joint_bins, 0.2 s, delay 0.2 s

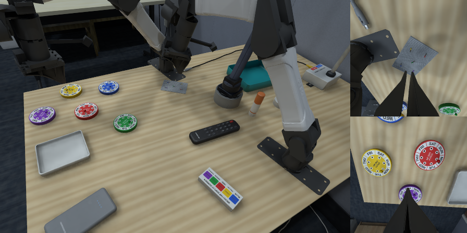R joints 2 37 56 81 91 -3, 469 -294 861, 10 -1 -100, -8 100 -2, 0. L joints 85 41 60 67 100 54, 92 -171 823, 19 -20 -96, 52 85 -8, 8. Camera 548 309 1250, -48 -51 -72, -77 63 6

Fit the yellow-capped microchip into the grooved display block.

128 128 128 128 128 128 0 129 131 128 128 129 128 28
